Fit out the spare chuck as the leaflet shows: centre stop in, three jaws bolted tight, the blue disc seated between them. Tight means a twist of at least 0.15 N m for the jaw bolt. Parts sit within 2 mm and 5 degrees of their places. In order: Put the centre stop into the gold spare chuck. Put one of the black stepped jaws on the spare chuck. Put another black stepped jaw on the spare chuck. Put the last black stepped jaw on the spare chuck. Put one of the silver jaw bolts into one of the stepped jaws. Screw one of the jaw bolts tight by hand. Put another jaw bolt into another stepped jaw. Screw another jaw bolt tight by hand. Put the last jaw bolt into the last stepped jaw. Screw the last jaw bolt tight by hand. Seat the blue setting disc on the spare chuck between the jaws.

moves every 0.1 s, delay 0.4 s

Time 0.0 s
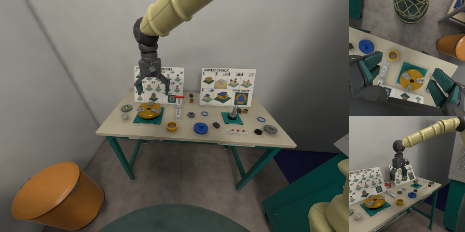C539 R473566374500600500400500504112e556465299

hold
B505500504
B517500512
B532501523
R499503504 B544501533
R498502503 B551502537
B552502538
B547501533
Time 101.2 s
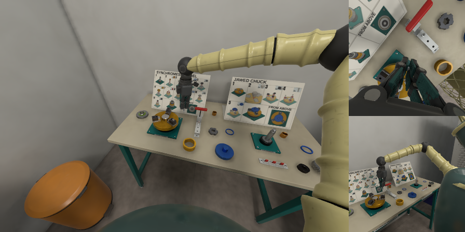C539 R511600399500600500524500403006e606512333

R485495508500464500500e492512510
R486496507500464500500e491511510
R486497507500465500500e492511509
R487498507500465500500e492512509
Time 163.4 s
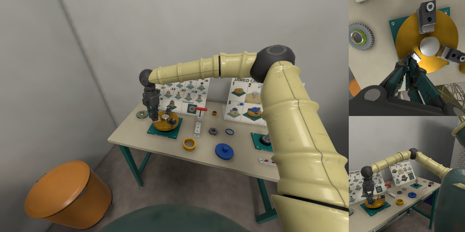C539 R465612390500600500567500425006e575527351

R500499500501553500500
R500499500501553500500e486476489
R500498500500553499500
R500498500500553500500e483477487
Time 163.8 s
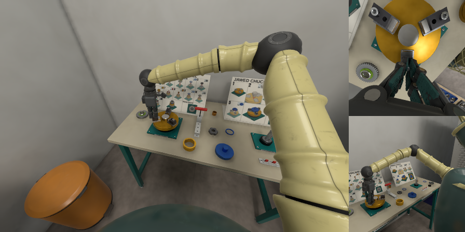C539 R465612390500600500492500400006e572518348

R500498500501553500500
R500498500501553499500e480476485
R500498500500553499500
R500498500500553500500e477476483
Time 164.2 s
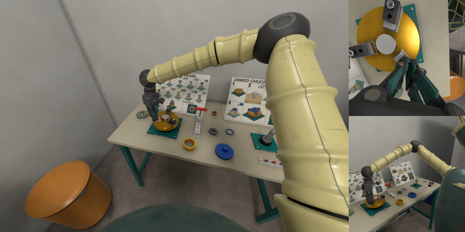C539 R465613390500600500423500436006e566509343

R500498500501553500500
R500498500501553500500e473477480
R500498500500553499500
R500497500500553500500e469480479
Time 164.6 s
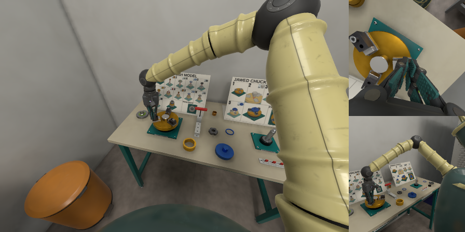C539 R465612390500600500401500511006e558499337

R500497500501553500500
R500497500501553500500e466483478
R500497500500553500500
R500497500500553500500e464487478
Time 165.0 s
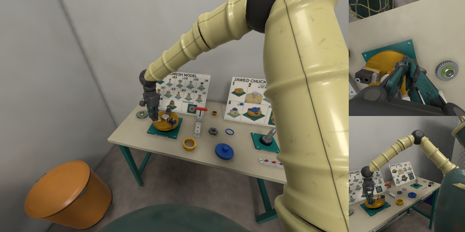C539 R465612390500600500439500579006e546489329

R500497500501539499500
R500497500501518499500
hold
R500497500500500500500
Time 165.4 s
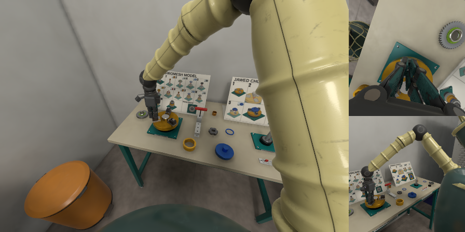C539 R465613390500600500514500599006e531483320

R500497500500500500514
hold
hold
hold
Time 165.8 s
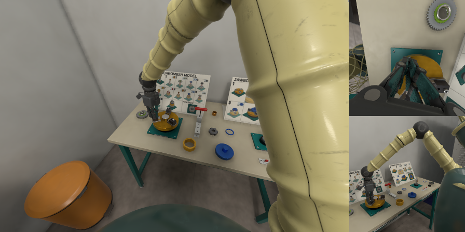C539 R465613390500600500548500588006e524481316

R500501500500499500500
R500500500500486500500e513504507
R500500499500464500500
R501501500500451500500e535511521
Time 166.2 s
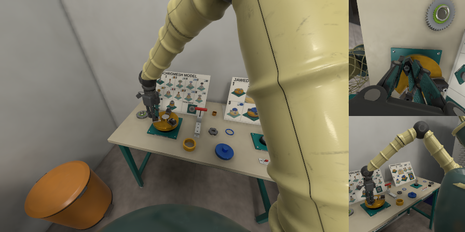C539 R465612390500600500548500588021e524480316

R501501500500447500500
R500500500499447500500e535516523
R500500500499447499500e534519523
R500501500500447500500
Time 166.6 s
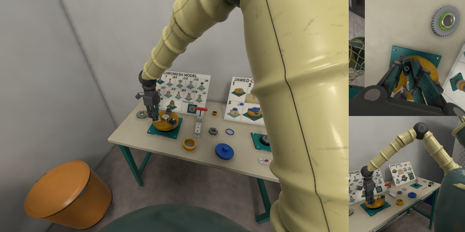C539 R465612390500600500524500597021e529481319

R500501500500447500500e530521520
R499500499500447500500
R500500500500447500500e526523518
R500501500500447500500e525525518
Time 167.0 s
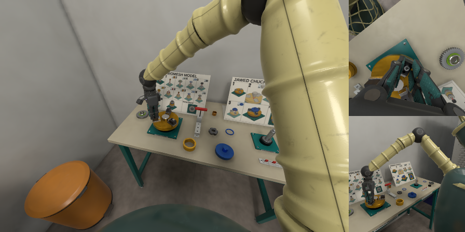C539 R465612390500600500447500585020e544488328

R500501500500447499500
R500501500500447499500e519524515
R499500499499447500500
R500501500499447500500e518525514
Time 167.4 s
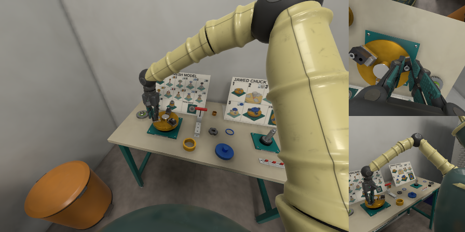C539 R465612390500600500402500521021e557497336

R500501500500447500500
R500500499500447500500e514523511
R499500499500447500500
R500501500500447500500e511523510
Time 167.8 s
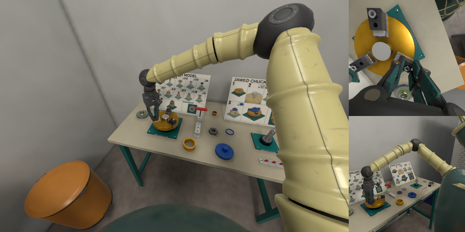C539 R465612390500600500417500444021e566508343

R500501500500446499500
R500501500500446499500e508521508
R499501500500447500500
R500501500500447500500e508520507
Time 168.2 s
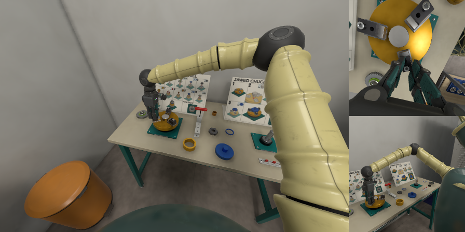C539 R465612390500600500483500401021e572517347

R500501499500447500500e507520507
R500501500500447500500e505518506
R500501500500447499500e503518506
R499501500500460500500
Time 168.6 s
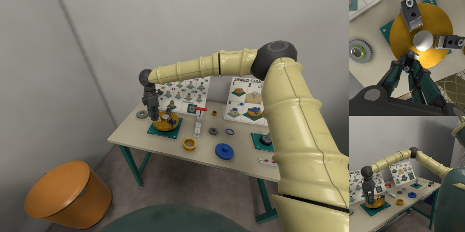C539 R465612390500600500560500420020e575526351

R499501500500482500500
hold
R500501500
R500501500500501500490
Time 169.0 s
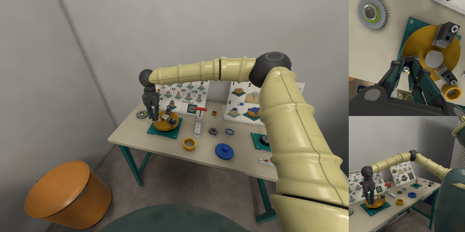C539 R465612390500600500599500487020e578534354

R500501500500501500490
R500501500500500500491
R500500500500500500490
hold
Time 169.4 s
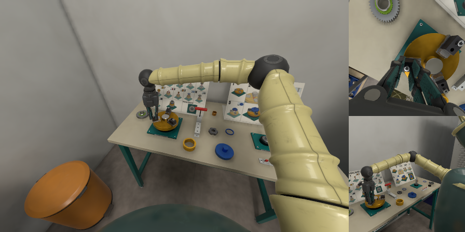C539 R465612390500600500600500503020e578536354

hold
R500500500500505500500
R500500500500525500500e499494498
R500500500500544500500
